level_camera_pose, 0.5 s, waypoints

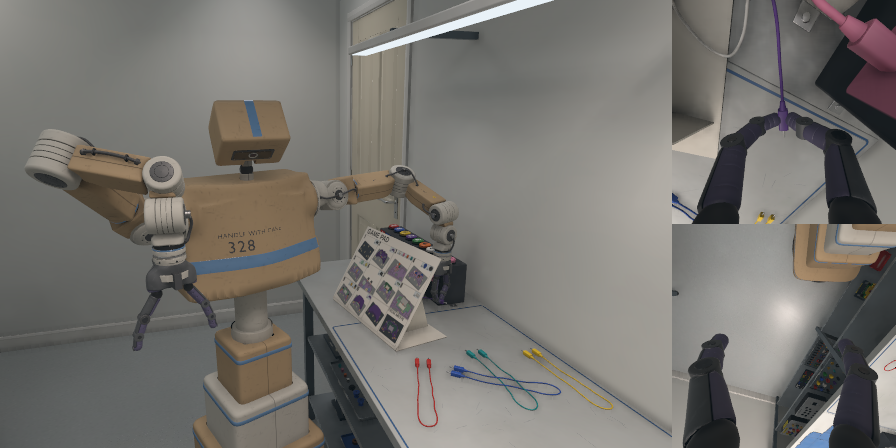R -314 429 812, 0 100 0, 80 0 60, 126, tips 0 -74 146, 0 74 147. L 357 646 1456, 1 100 1, 68 -1 73, 3, tips 0 9 144, 0 -11 146. Base. Camera 699, 0 25 97, 100 0 0
R422607453500600500580500560126t500500500i500500500 L589661614501600501568499573003t500500500i500500500 B500500500

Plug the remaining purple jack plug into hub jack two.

L588641615501600504568497573000t500465474i500549456
